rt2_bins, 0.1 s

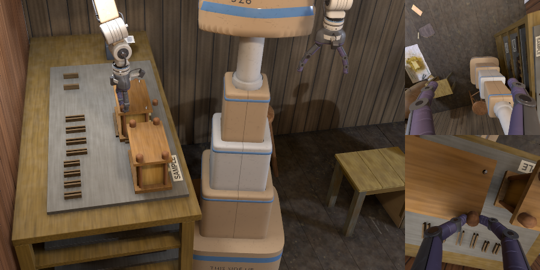R 260 -475 166, 1 -1 -100, 90 44 0, 17, tips 0 -16 146, 0 17 146. L 359 195 418, 0 0 -100, 0 -100 0, 126, tips 0 75 146, 0 -74 147. Base. Camera 1759 -211 1205, -79 2 -61, -1 100 4

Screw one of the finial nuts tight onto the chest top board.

0 128 128 128 128 128 119 251 128 128 128 128 128 128 128 128 128 128 128 128 0 128 128 128 128 128 128 128 128 128
